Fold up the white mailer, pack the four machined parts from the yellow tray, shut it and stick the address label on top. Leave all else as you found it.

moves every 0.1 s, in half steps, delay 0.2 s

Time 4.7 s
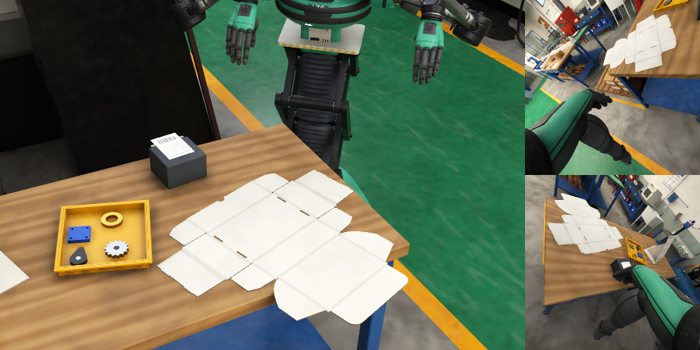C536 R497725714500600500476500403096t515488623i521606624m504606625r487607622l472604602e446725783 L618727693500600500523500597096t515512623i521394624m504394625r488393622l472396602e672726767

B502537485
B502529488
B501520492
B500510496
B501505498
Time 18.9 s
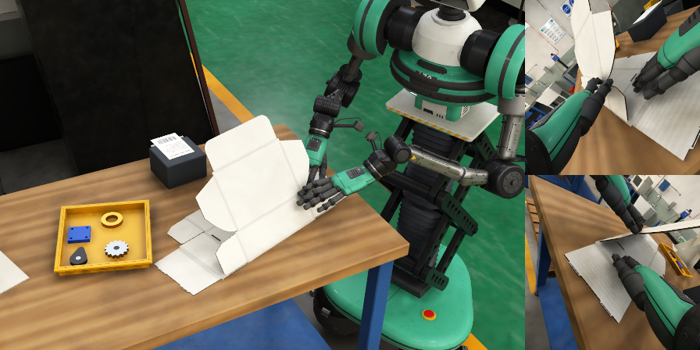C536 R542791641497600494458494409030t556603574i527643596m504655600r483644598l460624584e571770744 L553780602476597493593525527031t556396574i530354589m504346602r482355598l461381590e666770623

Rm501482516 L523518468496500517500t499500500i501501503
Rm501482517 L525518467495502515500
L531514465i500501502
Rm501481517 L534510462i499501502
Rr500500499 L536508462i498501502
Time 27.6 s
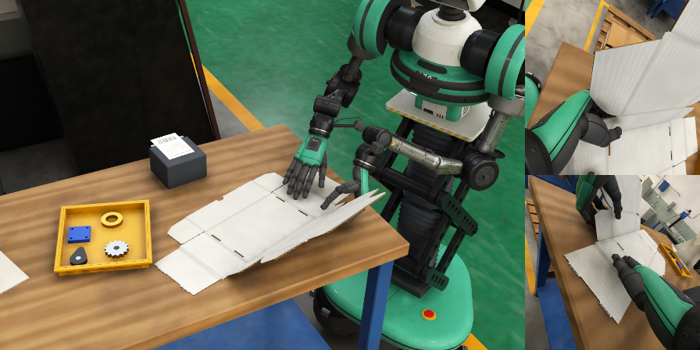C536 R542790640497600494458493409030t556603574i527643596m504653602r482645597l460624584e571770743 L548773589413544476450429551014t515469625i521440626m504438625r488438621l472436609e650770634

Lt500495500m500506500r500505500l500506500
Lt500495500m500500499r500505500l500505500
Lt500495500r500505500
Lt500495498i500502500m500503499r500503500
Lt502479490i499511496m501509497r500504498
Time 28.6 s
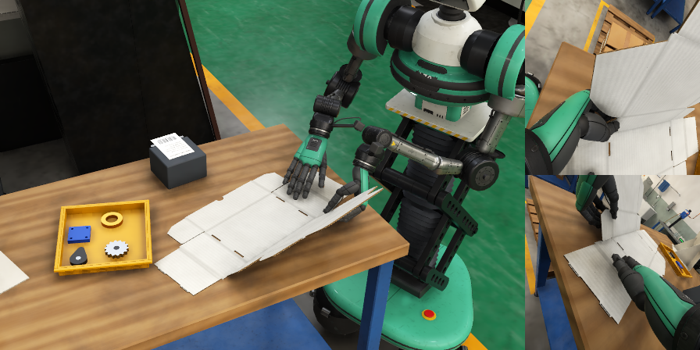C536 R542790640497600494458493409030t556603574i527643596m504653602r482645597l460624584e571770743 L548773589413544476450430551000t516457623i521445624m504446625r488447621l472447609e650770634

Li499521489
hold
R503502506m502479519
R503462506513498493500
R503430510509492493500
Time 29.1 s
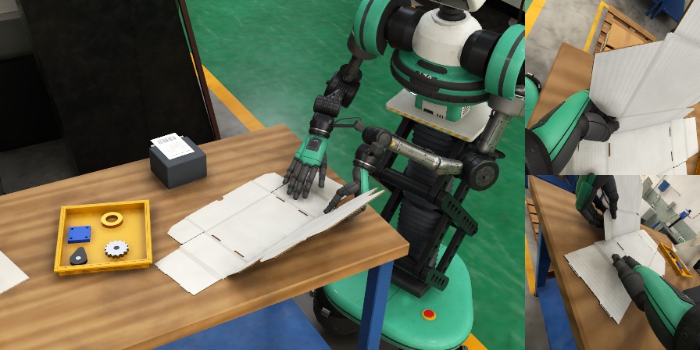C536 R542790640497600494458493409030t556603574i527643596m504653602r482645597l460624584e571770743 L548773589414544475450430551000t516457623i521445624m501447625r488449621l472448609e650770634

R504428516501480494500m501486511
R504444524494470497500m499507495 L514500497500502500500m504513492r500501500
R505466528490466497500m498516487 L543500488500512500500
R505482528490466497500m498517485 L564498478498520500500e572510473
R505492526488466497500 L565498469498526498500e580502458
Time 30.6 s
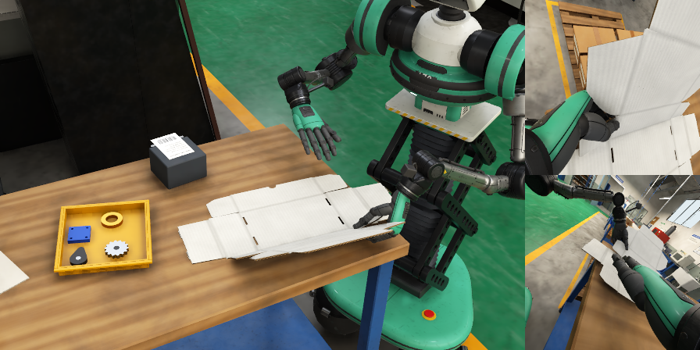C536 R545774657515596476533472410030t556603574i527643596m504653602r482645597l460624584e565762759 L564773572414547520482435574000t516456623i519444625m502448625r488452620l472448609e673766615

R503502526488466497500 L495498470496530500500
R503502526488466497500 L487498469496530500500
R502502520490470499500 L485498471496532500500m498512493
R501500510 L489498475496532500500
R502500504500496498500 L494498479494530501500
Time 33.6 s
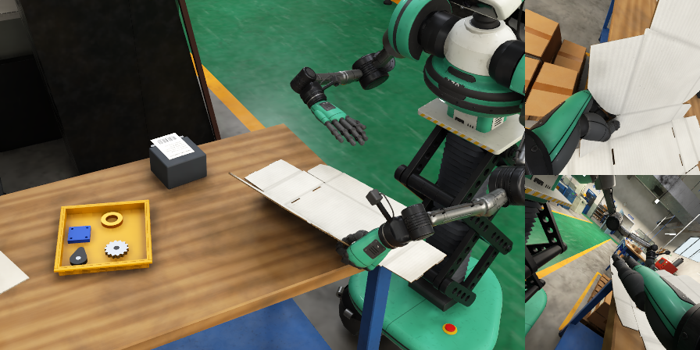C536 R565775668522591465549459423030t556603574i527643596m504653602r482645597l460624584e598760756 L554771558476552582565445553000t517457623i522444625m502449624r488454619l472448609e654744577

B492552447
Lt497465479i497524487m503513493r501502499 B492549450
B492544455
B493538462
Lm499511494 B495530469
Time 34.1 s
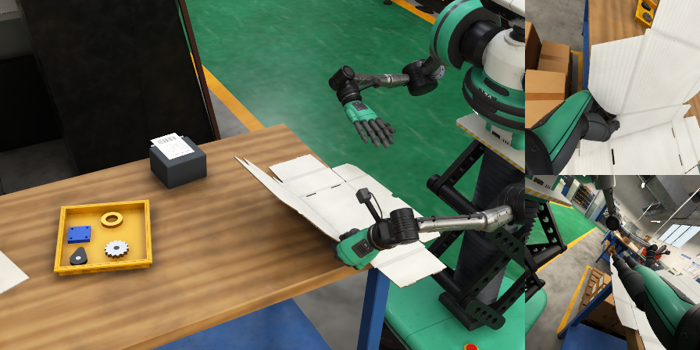C536 R584775666515591462534459415030t556603574i527643596m504653602r482645597l460624584e635760746 L553771561491551585573446541000t517457623i522444625m502449624r488454619l472448609e654744559

B496522476
B497514485
Lm502513492r500501499 B498506494
hold
hold
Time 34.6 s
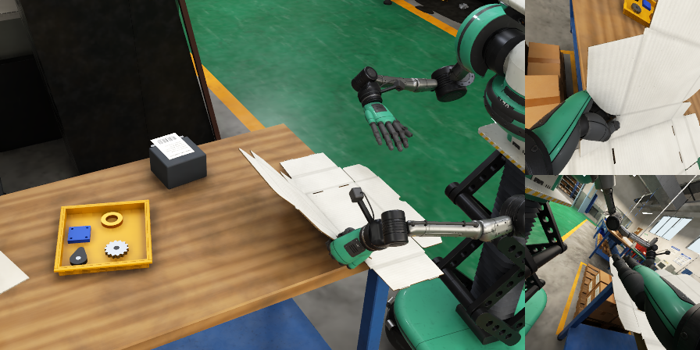C536 R596775663510591460523459412030t556603574i527643596m504653602r482645597l460624584e654760737 L551772562502551586578446531000t517457623i522445625m502449624r489454620l472448609e652744549

hold
hold
hold
L484500498500510500500
L468500499500518500500
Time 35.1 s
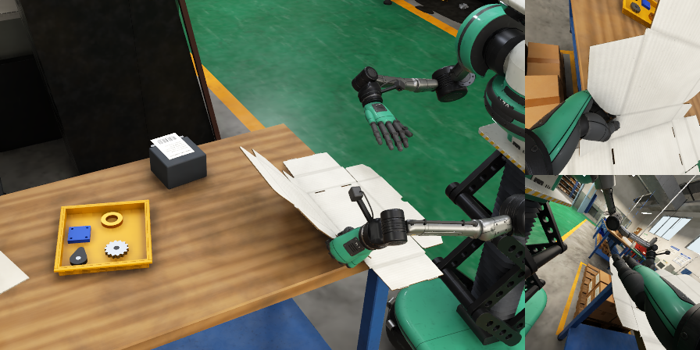C536 R596775663510591460523459412030t556603574i527643596m504653602r482645597l460624584e654760737 L551771563502552586578445531000t517457623i522445625m503449624r489453619l472448609e652744549

L474496501500514500500
hold
hold
hold
L502500500t496465479
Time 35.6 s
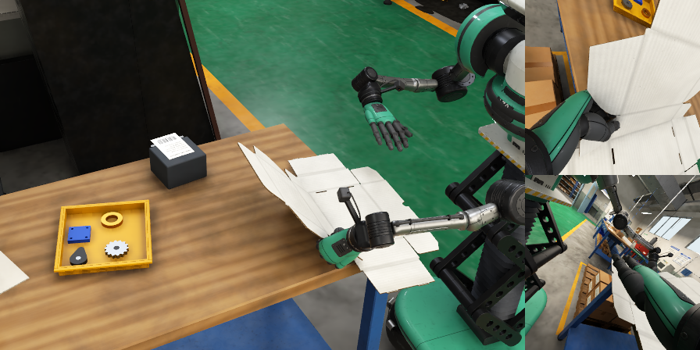C536 R595775663510591460523459412030t556603574i527643596m504653602r482645597l460624584e654760737 L547771562510551585580445524000t517457623i522445625m503449624r489453619l472448609e644736552

Lt498473486i498519491m502510494r500501500
Lt498490496i499507497m501504498
Lt500501500i500499500m500499500r500499500l500499500
Lt500501500i501499500r500498500l500498500
Lt500501500i501498500m500498500r500497500l500497500
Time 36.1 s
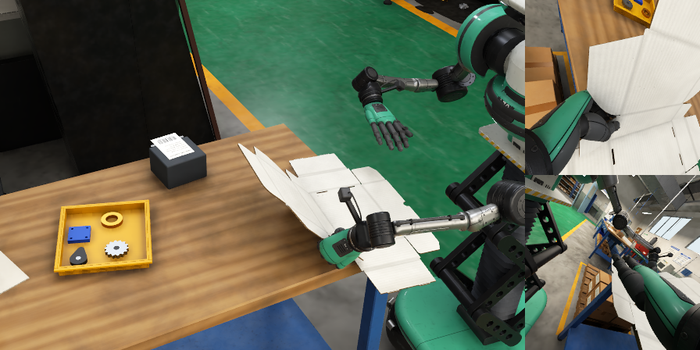C536 R596775663510591460523459412030t556603574i527643596m504653602r482645597l460624584e654760737 L547772562510552585580445524000t516458623i521445625m502449624r488453620l472448609e644736552

Lt500501500i501498500m500498500r500497500l500497500
Lt499506500i500494500m500492500r500491501l500494500
Lt499514500i500487500m500486500r500485501l500489500
Lt499518500i499484500m501482500r500481501l500484500
Lt499520501i499482501m501481501r499479501l500480500
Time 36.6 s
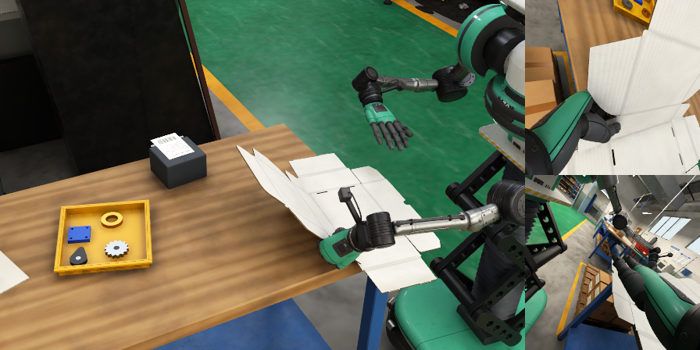C536 R596775663510591460523459412030t556603574i527643596m504653602r482645597l460624584e654760737 L547771562510551585580445524003t517461624i522441625m502445624r488448620l472444609e644736552

Lt499519501i499482501m501482501r499479501l499480500
Lt499519500i500482500m501482500r500484501l500482500
Lt500519500i500482500m500482500r500482500l501485498
Lt500519499i500482499m500482500r500481500l502486496
Lt500518498i500486498m500483500r500482500l499487494
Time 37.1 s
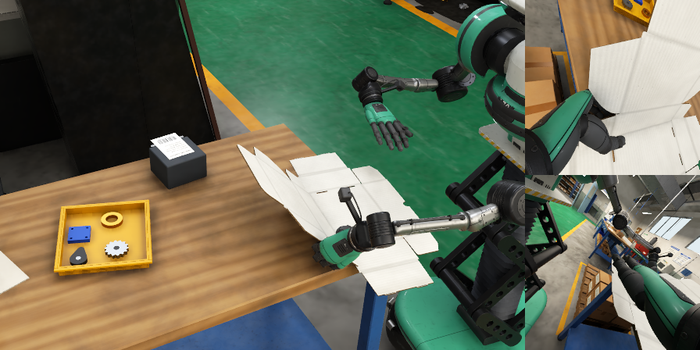C536 R596775663510591460523459412030t556603574i527643596m504653602r482645597l460624584e654760737 L547771562510551585580445524053t515486625i521417626m503420625r487420622l471419610e644736552

Ll500488494
Lr500493499l499490495
Li500497499m500498500r499491499l499491495
Lr498490498l498493496
Lr498490498l497493496
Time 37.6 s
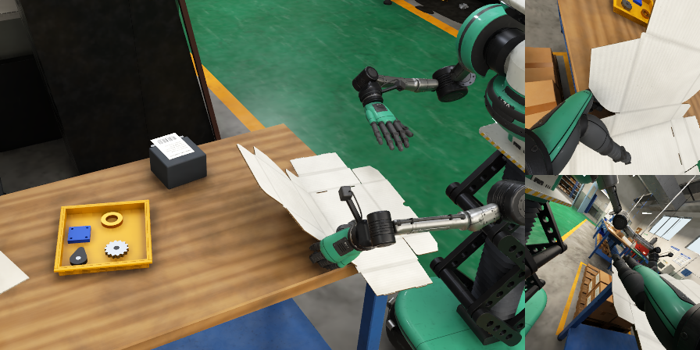C536 R596775663510591460523459412030t556603574i527643596m504653602r482645597l460624584e654760737 L548771562509552585581446524096t515512623i521398625m504395625r489399623l474398603e644736552

hold
Lr497491497l497497498
Lr497491497l497499499
Lr496490497l497499500
Ll497500500
Lr496490497l497500500
Lr496491497l497500500
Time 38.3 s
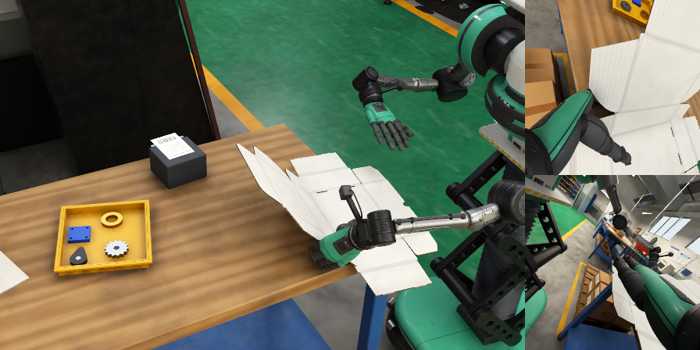C536 R596775663510591460523459412030t556603574i527643596m504653602r482645597l460624584e654760737 L547770562509552585581446524096t515513623i521395625m504394625r489395622l472392600e644736552

hold
Lr495491497l498501501
Ll498502501
Lr495491496
Ll498502501
Ll498499499
Lr495491497l499503502
hold
Ll500504502
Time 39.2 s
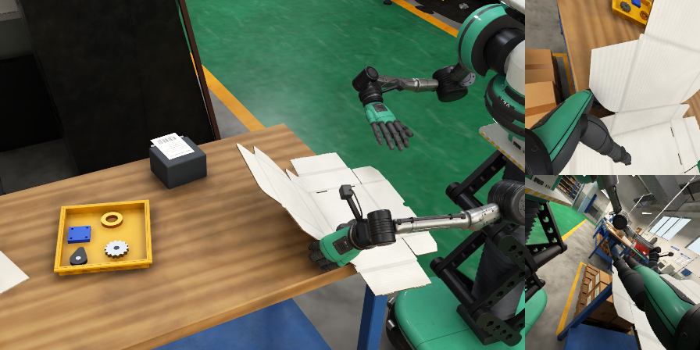C536 R596775663510591460523459412030t556603574i527643596m504653602r482645597l460624584e654760737 L547770562509552585581447524096t515513623i521395625m504394625r488393621l471394601e644736552

Ll500501500
Lr494491498l501501501
Ll501498500
hold
hold
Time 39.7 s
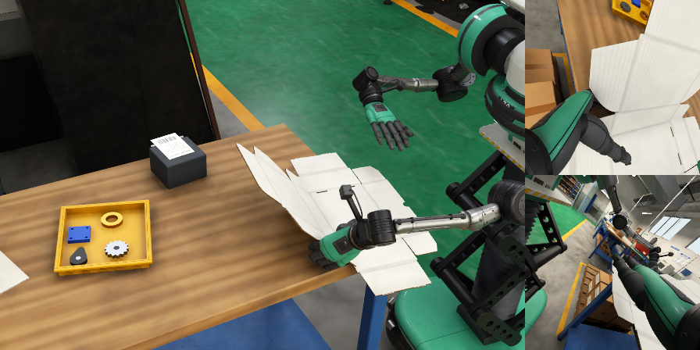C536 R596775663510591460523459412030t556603574i527643596m504653602r482645597l460624584e654760737 L547770562509552585581447524096t515513623i521395625m504394625r488393621l471397603e644736552

Lr494492497
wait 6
Lr493492497
hold
hold
L502514500500496498500
L504516502500494500500
L506518501500494500500
L505514493498494502500
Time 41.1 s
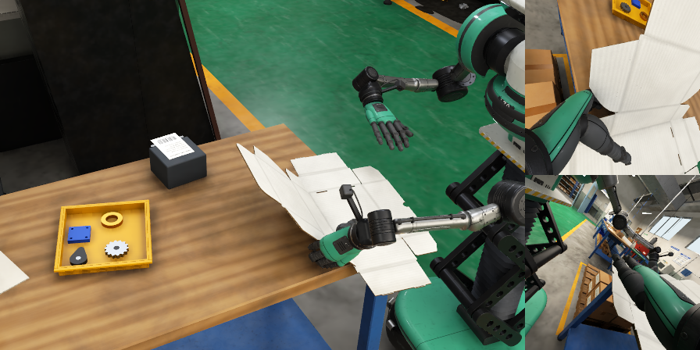C536 R596775663510591460523459412030t556603574i527643596m504653602r482645597l460624584e654760737 L547770562509552585581447524096t515513623i521395625m504394625r487393621l472397603e645737552

L500494460497500508500r493491497
L495474428491506515500
L502464438486514520500
L515464466482520520500r504505502
L523470492482526518500r506508503
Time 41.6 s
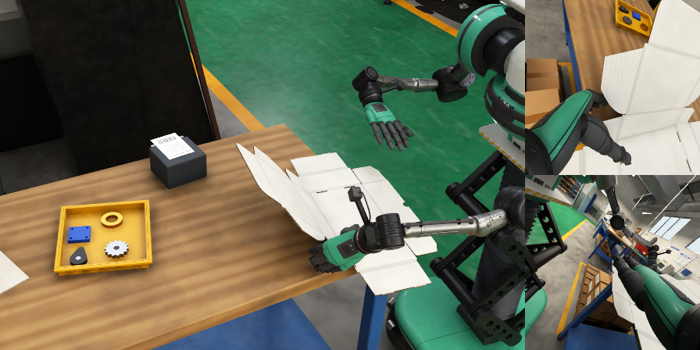C536 R596775663510591460523459412030t556603574i527643596m504653602r482645597l460624584e654761737 L547769557503555583584454528096t515513623i521395625m504394625r483387620l472397603e647738549

L526474503481528516500
L527480509479528512500
L529482511479528512500
L529480511481530512500
L529482513481530510500
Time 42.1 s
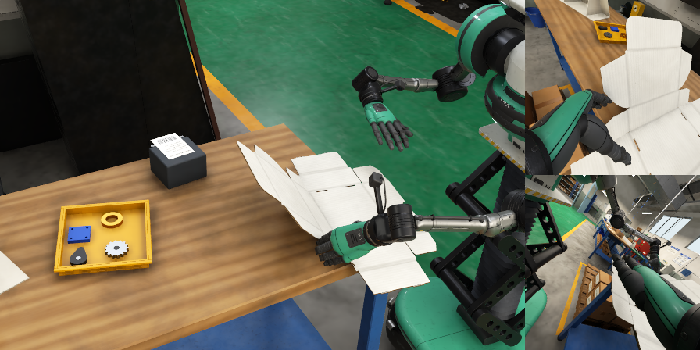C536 R596775663510591460523459412030t556603574i527643596m504653602r482645597l460624584e654760737 L553761551510571570596474513096t515513623i521395624m504394625r487392621l472397603e651737545

L527482513479530510500
L528482515479530510500
L530480515481530512500
L530482515481530512500
L528484515481530510500
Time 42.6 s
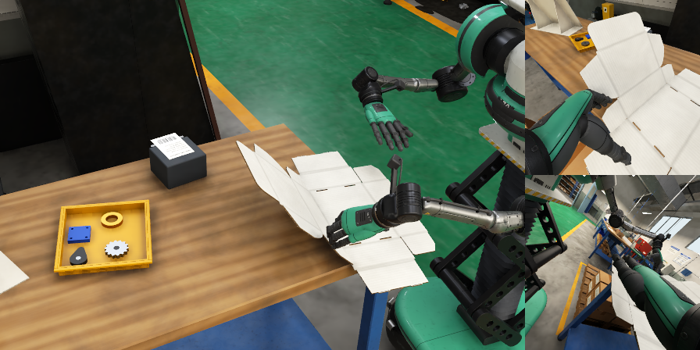C536 R596775663510591460523459412030t556603574i527643596m504653602r482645597l460624584e654760737 L561757554518585550598485490096t515513623i521395624m504394625r487393621l472397603e655738542

L524486518483530510500
L520490522485532512500
L517494526485532512500
L513496529485532512500
L509500533487532513500
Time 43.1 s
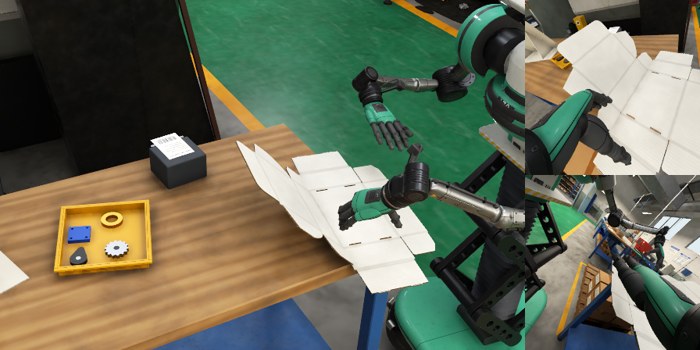C536 R596775663510591460523459412030t556603574i527643596m504653602r482645597l460624584e654760737 L568753558520594529593491464096t515513623i521395624m504394625r487393621l472397603e657738540

L504506538491534513500
L498510542493534511500
L492512545495534511500
L491516547495536513500
L491516549495536513500
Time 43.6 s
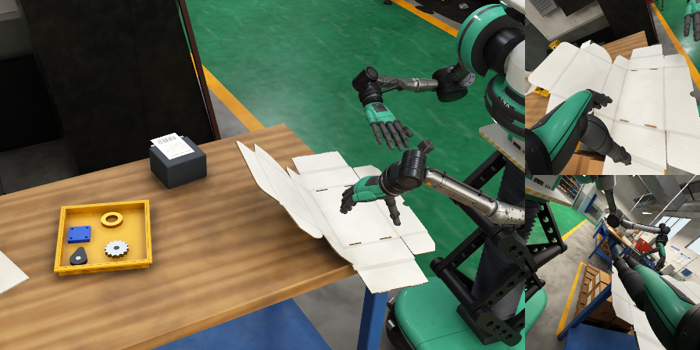C536 R596775663510591460523459412030t556603574i527643596m504653602r482645597l460624584e654760737 L570754566516598514580496440096t515513623i521395624m504394625r487393621l472397603e656739541

L491516547495534511500
L489516547495534511500
L491516547495536513500
L491516547495536513500
L490516545497532510500
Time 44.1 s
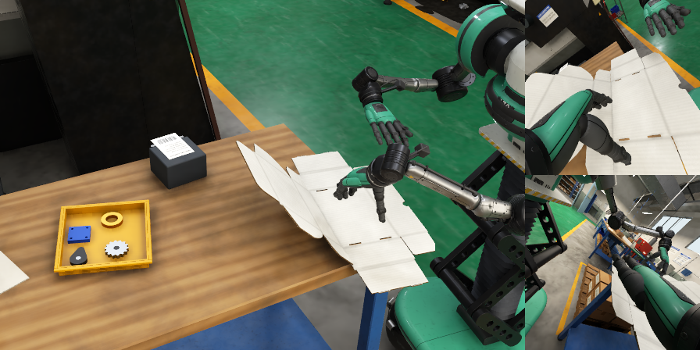C536 R596775663510591460523459412030t556603574i527643596m504653602r482645597l460624584e654760737 L567759579507600504554499416096t515513623i521395624m504394625r487393621l472397603e651740547

L495510527499520506500
L499502508
hold
hold
hold
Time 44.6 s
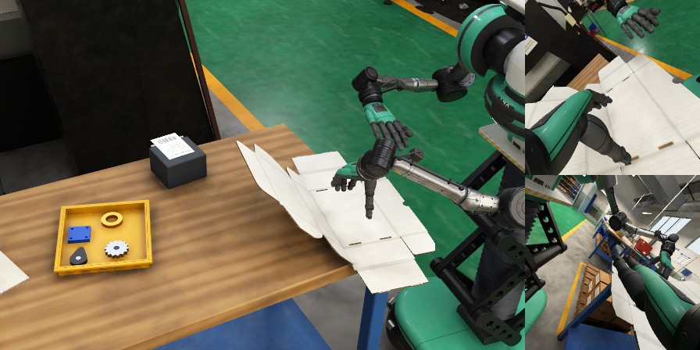C536 R596775663510591460523459412030t556603574i527643596m504653602r482645597l460624584e654760737 L564762588500600500533500406096t515513623i521395624m504394625r487393621l472397603e647740552

hold
hold
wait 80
R534522503504504502500 L497528506500506500500
R567548503508506501500 L495558509500510500500
R572564501506508501500 L497570508
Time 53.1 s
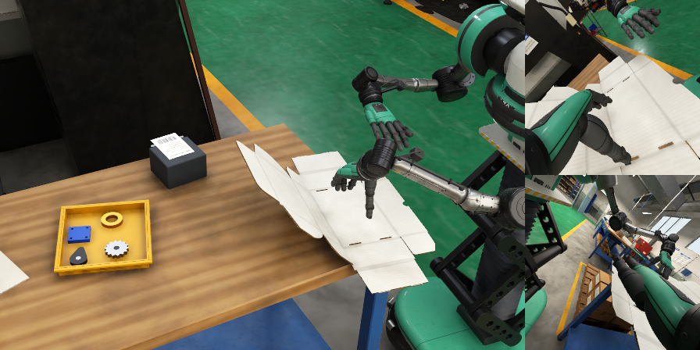C536 R596775663510591460523459412030t556603574i527643596m504653602r482645597l460624584e654760737 L564763588500600500533500406096t515513623i521395624m504394625r487393621l472397603e647740552

R558574494 L500566502500502502500
R537584486496502498500 L500550500
R518590480490502497500 L500534500
R510594477486502497500 L498524500
R502588476486500497500 L500522500
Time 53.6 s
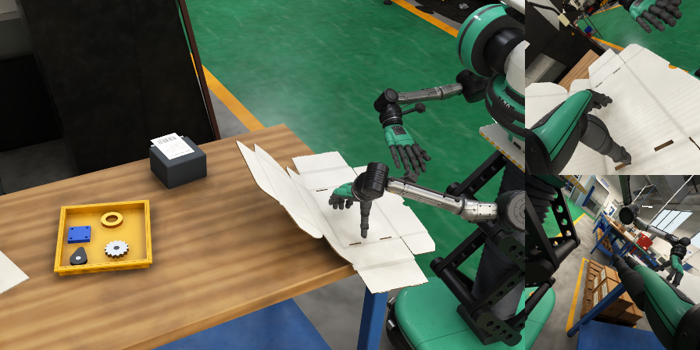C536 R611795661508592461519460410030t556603574i527643596m504653602r482645597l460624584e673760737 L564779589500600500529500404096t515513623i521395624m504394625r487393621l472397603e648744555

R477554472 L500522502
R452518467 L502528500
R438500464 L502528500m500499501
R440498466 Lt501499501
R462498478 Lt501498501
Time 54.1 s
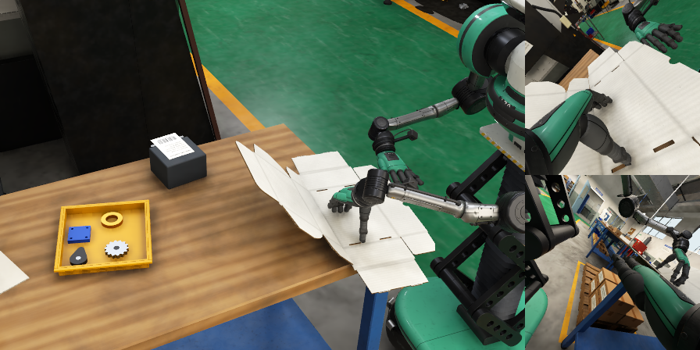C536 R606810653509588454518453413030t556603574i527643596m504653602r482645597l460624584e669766728 L563782589498600502529503404096t514514622i521395624m504394624r487393621l472397603e649745555

Lm500498502
R496500500 Lt501497501
Lm500497502
R498498498 Lt501497501
R500480496 Lm500497502
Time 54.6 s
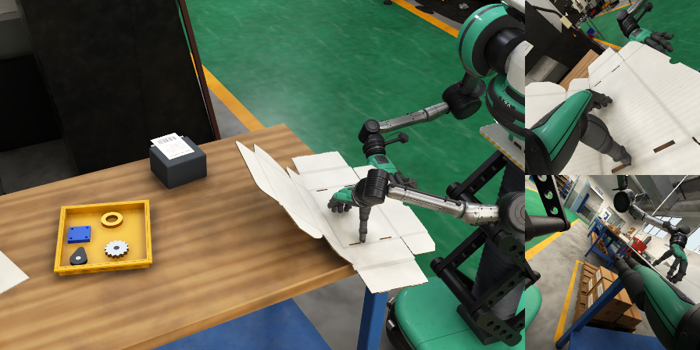C536 R600810650509589454518454413030t556603574i527643596m504653602r482645597l460624584e662768725 L563782589497600502529503404096t515513623i521395624m504395625r487393621l472397603e649746555

R501462492 Lt501497501
R501454492502500500500 L502528500
R501450492504500500500r500501499e500498504 Lt501496501m499496501
R493440493506500501500
R483430494506500503500r500500499l500499500
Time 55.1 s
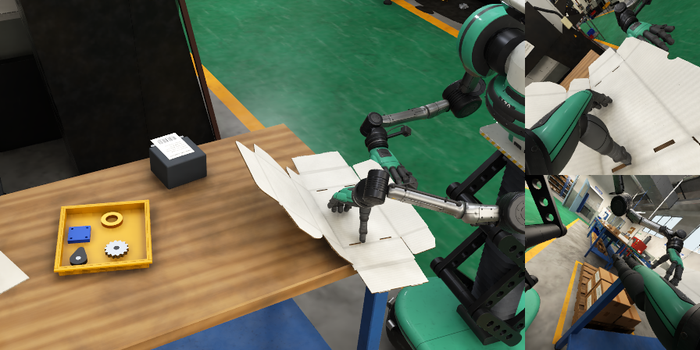C536 R601802648509589455518454413030t556603574i527643596m504653602r482644598l460624584e662767726 L563781589497600503529504404096t515513623i521395624m505395626r487393621l472397603e649746555

R469436493
R457450490502498502500r500499500l499501498
R438462486510498503500l499501498
R426472485519500504500l499501498
R420488486524502504500l498500499 Lt501496501
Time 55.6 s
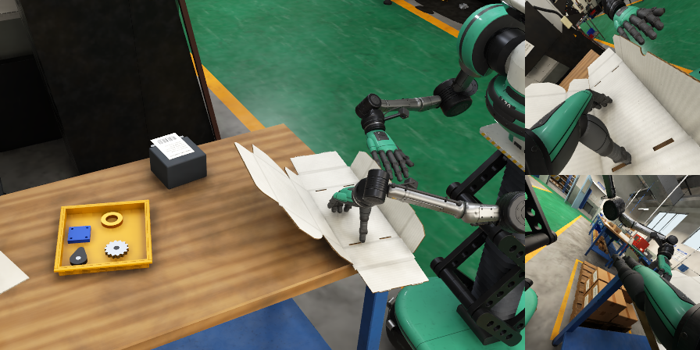C536 R594787646508591460519459411030t556603574i527643596m504653602r482645597l461622586e655767727 L563781589497600503529503404096t515512623i521395624m503394626r487393621l472397603e649746555

R427502489524502504500l497500500 Lm501496500
R476500500512502501500l496500499
R531492511498502498500l495500500 Lt501495501
R562500516488502497500e569510523
R562514522485500495500l496501499e578510520 L504528502495502494500t500496501
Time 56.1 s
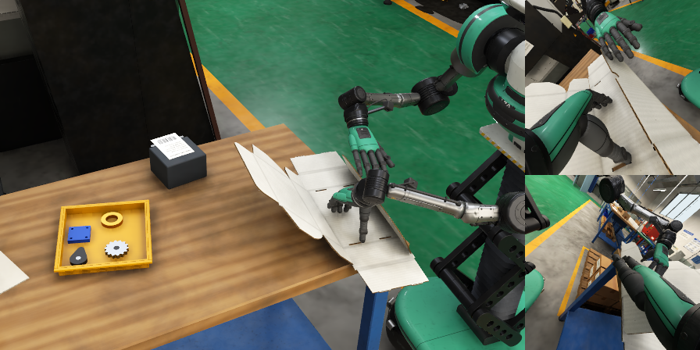C536 R582784645505597474520474405030t556603574i527643596m504653602r482645597l462622585e636764724 L563781589497600502529503404096t516512623i521395624m504393625r487393621l472397603e649746555

R538522540492498497500l497500500
R510522563498494498500
R499520574502492498500l500501500 Lm501498501
R498518577504492498500
R497518575504492500500l502500500 Lm501498501
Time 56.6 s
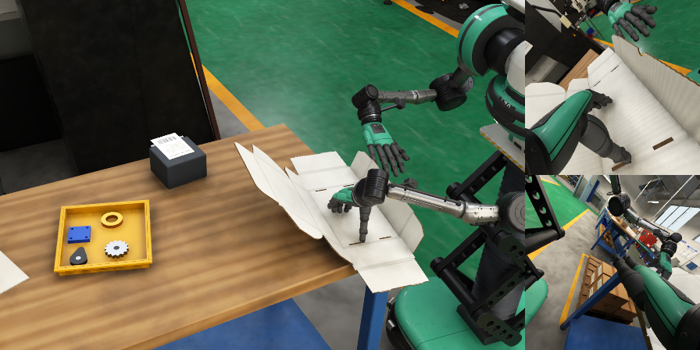C536 R593787656507594467522467408030t556603574i527643596m504653602r482645597l457622585e651764731 L563781589498600502529503404096t515512623i521395624m503393625r487393621l472397603e649745555

R493516569504494500500l502500500 L502528502
R467502535508496501500
R438488500512498503500l501500500
R424482483514500503500 Lm502498501
R424480483514500503500
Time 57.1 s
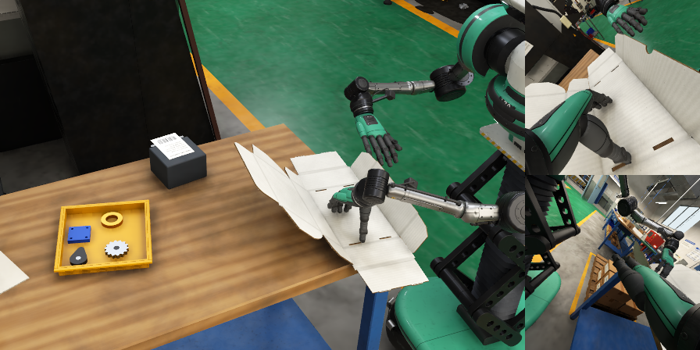C536 R589789671508596472527471408030t556603574i527643596m504653602r482645597l460623585e652760737 L563781589497600502529503404096t515512623i521395624m503393625r487393621l472397603e649746555

R428482485512500503500
R432484485508500503500
R434486484506502501500l498500499
R434486486504502502500r499499501 Lt499496500
R434488486504500502500r498499501
